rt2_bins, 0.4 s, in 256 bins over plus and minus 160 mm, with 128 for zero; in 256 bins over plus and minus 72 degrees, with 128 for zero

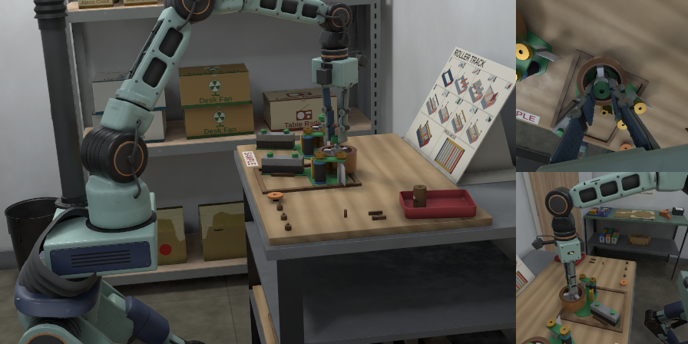R 546 217 121, 0 0 -100, 63 -78 0, 26. Base. Camera 160 -1558 614, 10 95 -31, 99 -12 -5

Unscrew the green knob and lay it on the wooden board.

0 128 128 128 128 128 210 222 128 128 128
